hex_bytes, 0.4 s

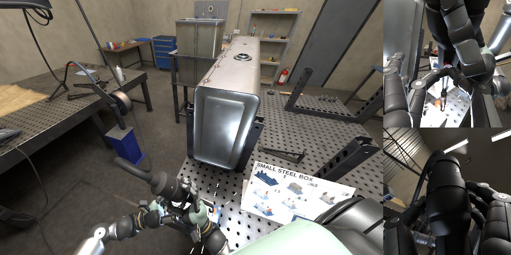R -55 474 214, -60 -63 49, 79 -55 27, 66, tips 0 -42 144, 23 39 146, 0 42 147, -23 35 147. L -36 565 207, 92 -27 29, 26 -15 -95, 0, tips 0 9 144, 23 -78 145, 0 -1 145, -23 -78 145. Base. Head -20 41. Camera 871, 0 66 75, 100 0 0

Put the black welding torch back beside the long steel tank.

81C82A81480080080098F8008008008008008008008008008008008007B9805751800800800FFF800800800800800800800800800800800800800800800800800
